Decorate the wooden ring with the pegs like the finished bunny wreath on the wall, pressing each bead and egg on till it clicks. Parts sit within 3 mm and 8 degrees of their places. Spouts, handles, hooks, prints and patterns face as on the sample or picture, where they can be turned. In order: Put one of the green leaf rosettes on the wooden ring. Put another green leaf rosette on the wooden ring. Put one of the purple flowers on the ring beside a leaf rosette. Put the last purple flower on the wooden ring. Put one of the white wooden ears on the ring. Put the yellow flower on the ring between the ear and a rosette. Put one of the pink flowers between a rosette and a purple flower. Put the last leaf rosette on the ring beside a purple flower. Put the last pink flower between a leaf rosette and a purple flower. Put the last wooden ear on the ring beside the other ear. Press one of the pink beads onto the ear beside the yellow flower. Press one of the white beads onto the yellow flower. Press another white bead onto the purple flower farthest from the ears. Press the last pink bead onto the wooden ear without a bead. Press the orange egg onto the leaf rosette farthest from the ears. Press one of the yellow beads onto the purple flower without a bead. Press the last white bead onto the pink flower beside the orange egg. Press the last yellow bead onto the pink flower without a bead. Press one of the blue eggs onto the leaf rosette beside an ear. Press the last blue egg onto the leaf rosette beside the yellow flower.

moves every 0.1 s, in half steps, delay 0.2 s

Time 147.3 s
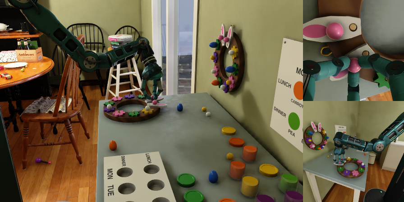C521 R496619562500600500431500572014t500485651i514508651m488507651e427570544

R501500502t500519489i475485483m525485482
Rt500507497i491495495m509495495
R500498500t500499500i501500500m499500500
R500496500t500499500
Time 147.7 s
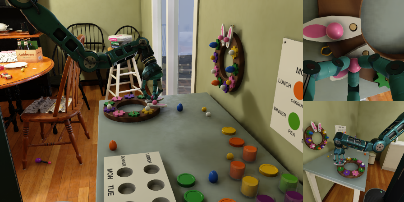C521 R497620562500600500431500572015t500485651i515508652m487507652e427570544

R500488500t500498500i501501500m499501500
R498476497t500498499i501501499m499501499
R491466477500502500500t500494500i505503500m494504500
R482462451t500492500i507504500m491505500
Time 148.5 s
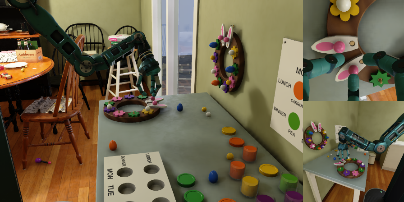C521 R491611548501600500433500574035t500474652i523513652m478513652e422575536

R461502395
R461502395498504501500
R459500396500506500500
R461500395499506498500
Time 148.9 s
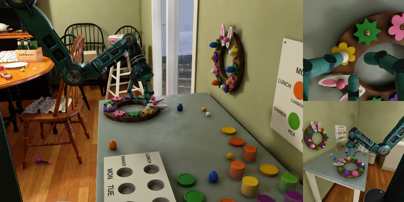C521 R483611526500600500435500576038t500473652i524514653m477513653e414581526

R461500395497504500500
R461500395498504501500
R462500397500506500500
R462500397500506500500
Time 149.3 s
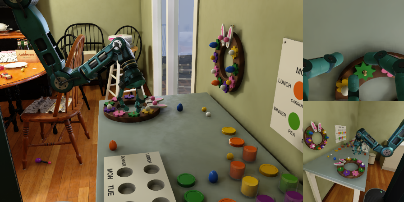C521 R475611505500600500438500579038t500473652i524514653m477513653e406584518

R459500396498506501500
R461502395
R462506397498504501500
R463512401498506501500
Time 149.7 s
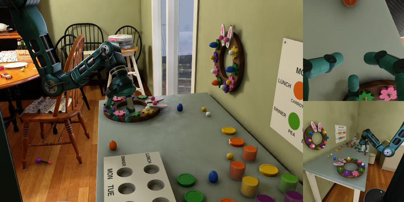C521 R467611483500600500441500581038t500473652i524514653m477513653e401585513

R470522421
R479530444499504498500
R489522471
hold
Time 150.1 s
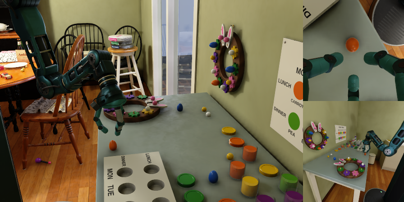C521 R461615466500600500444500583038t500473652i524514653m477513653e398586509

hold
hold
R502520503
R505538504
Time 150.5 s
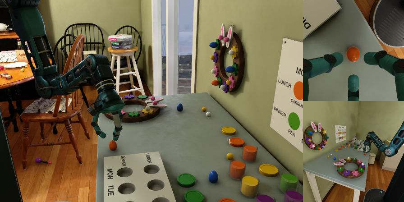C521 R460616465500600500444500583038t500473652i524514653m477513653e398586509

R502544503
R501536502
R500530500
R500522500
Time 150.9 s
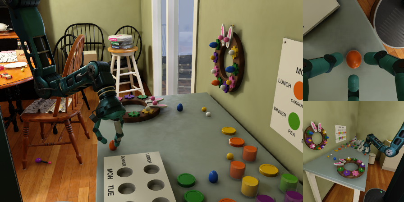C521 R461624465500600500444500583038t500473652i524514653m477513653e395586510

hold
hold
R500500500
hold
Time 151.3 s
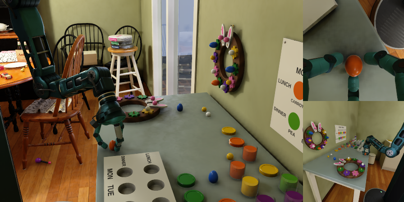C521 R461627465500600500444500583038t500473652i523514653m477513653e395587511

Rt500502500i497498500m503499500
Rt500505500i495497500m504497500
hold
Rt500505500i495497500m505497500
Rt500505500i495497500m505497500
Rt500505500i495497500
Rt500501500i498499499m501499499
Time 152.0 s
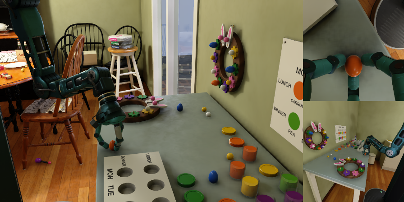C521 R461627465500600500444500583026t500479652i518511653m481511653e395587511

Rt500510495i486492492m514492492
Rt500521488i473485481m527485482
Rt500528483i466480473m534481474
Ri467481474
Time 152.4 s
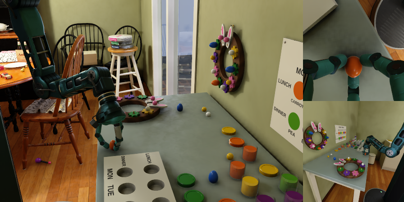C521 R461627465500600500444500583022t500481652i516509652m483510652e395587511

Rt500526484
hold
hold
R500478500
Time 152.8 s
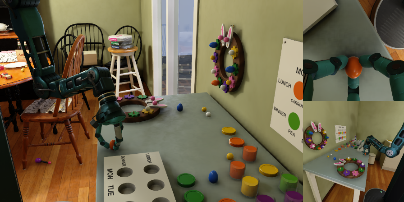C521 R461627465500600500444500583020t500482651i516509652m484509652e395587511

R501452504501498502500
R501424519500494500500
R501412539498488501500
R501424569498480501500
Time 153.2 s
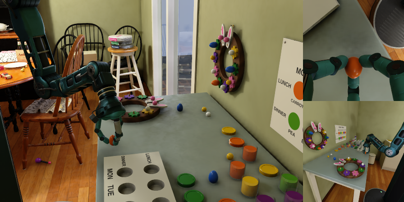C521 R461618467500600500443500582020t500482651i516509652m484509652e397586510

R497448594501472502500
R494474611501470502500
R492490615501470502500
R490500616503470500500
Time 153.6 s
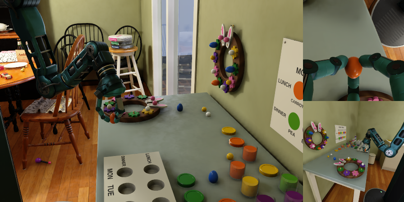C521 R460606487500600499428501569020t500482651i516509652m484509652e396587513

R486500614503468500500
R483500613503470500500
R482502615500470500500
R479502614500470500500
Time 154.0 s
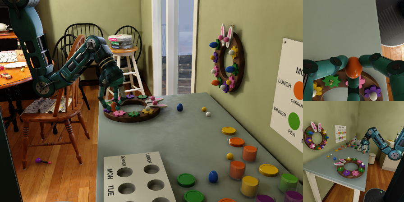C521 R457606508500600499416500554020t500482651i516509652m484509652e390588518

R476502614503468500500
R475500612503470500500
R472502612503470500500
R469506611503470500500
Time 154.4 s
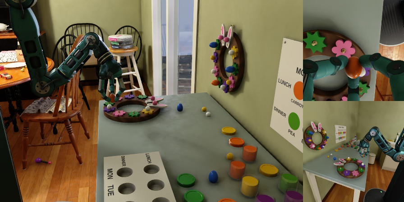C521 R453606531500600499406501534020t500482651i516509652m484509652e386588520

R469512607501470502500
R475522588501474502500
R481528563503480500500
R491522531503490500500
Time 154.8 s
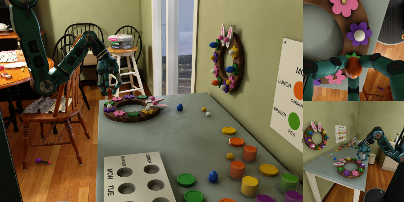C521 R447608552500600499401500514020t500482651i516509652m484509652e386588522

R497510510
hold
R500500500
R500502500
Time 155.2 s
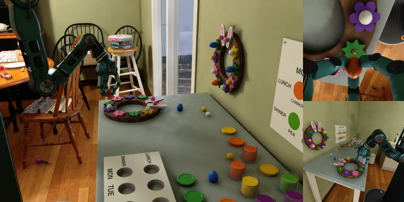C521 R445611556500600500400500510020t500482651i516509652m484509652e385588522

R500516497
R501532492
R501534492
R500528497
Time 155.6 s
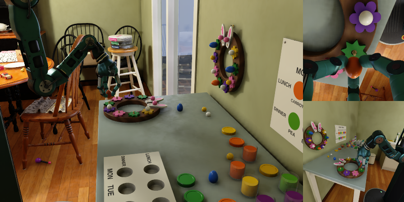C521 R445614556500600500400500510020t500482651i516509652m484509652e383588521

R500522500
R500522500
R500522500
R500524500
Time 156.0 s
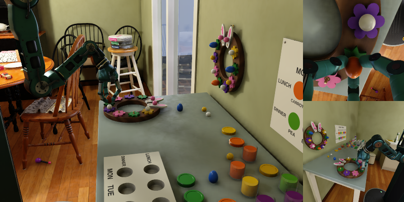C521 R445619555500600500400500510020t500482651i516509652m484509651e381588519

R501524502
hold
R501514502
R501504502
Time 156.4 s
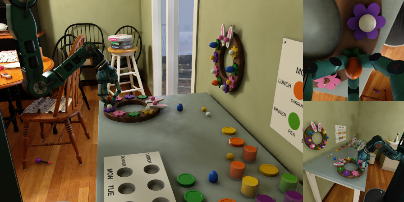C521 R445619555501600500400501510020t500482651i516509651m484509651e381588519

R501496502
R501488502
R500488500
hold
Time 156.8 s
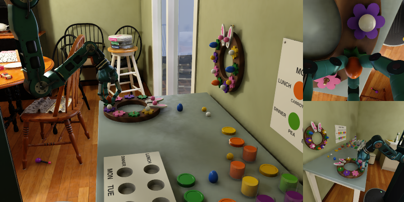C521 R445619555500600500400500510020t500482651i516509651m484509651e381588519

hold
hold
R500498500t500520490i474485483m525485483
R500500500t500507497i491495496m509495496
R500500500t500499500i501500500m500500501
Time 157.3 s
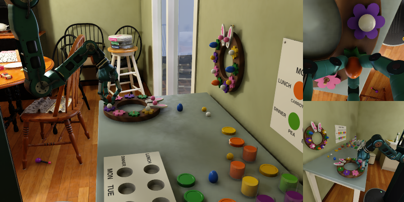C521 R445618555500600500400500510020t500482651i516509651m484509651e381588519

R500496500t500499500m499500500
R500484500t500498499i501501499m499501499
R500472503t500498500m499501499
R493452517500496500500t500498500i502501500
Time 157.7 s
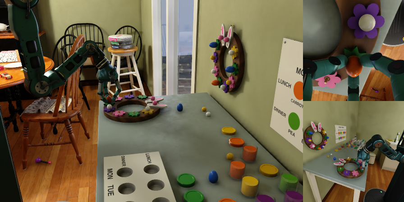C521 R445618555500600500400500510024t500480652i518510652m482510653e382588519

R485438538500490500500t500498501i503502501m497502501
R475446565500480500500t500497501i503502501
R466466586500474500500i503502501m497502501
R461484600498470501500m498501500
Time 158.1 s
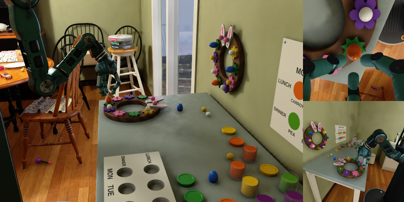C521 R443607560501600500400501505028t500478652i519511652m481511652e387588525

R459494604501468502500t500499500
R459498604501468502500
R458500602501470502500t500499500
R460500601501470502500
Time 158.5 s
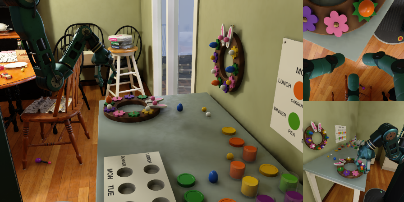C521 R435604581500600500401500483033t500476652i522512652m479512652e390586535

R461502603501468502500
R461506603503468500500
R461510600503470500500
R470520578502476499500
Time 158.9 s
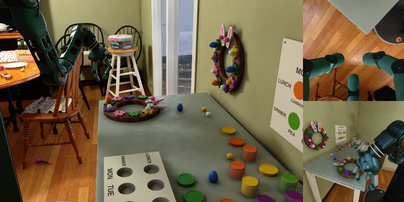C521 R427604602500600499408500462034t500475652i522512653m478512652e391583546

R478526555500480500500
R489520525
R496508508503496500500
hold
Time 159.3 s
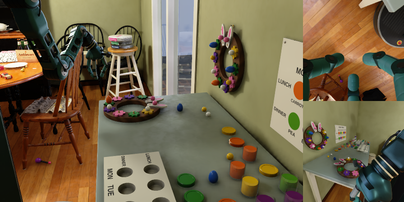C521 R421609617500600499415500447034t500475652i522512653m478512652e390581552

hold
B500500499
B500500493
B500500482
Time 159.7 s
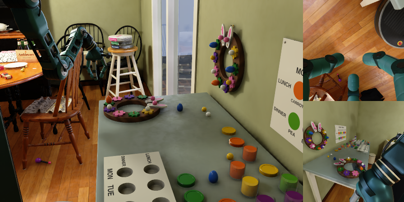C521 R421609617500600500416500446034t500475652i522512653m478512652e390581551

R502500499 B500500468
R503500498 B500500456
B500500444
B500500435
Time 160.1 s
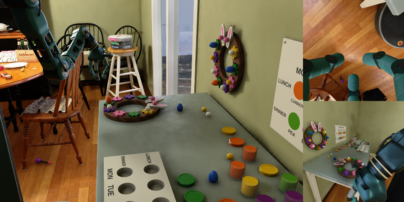C521 R427609613500600500412500452034t500475652i522512653m478512652e393581549

R502500499 B500500428
B500500423
B500500421
B500500420
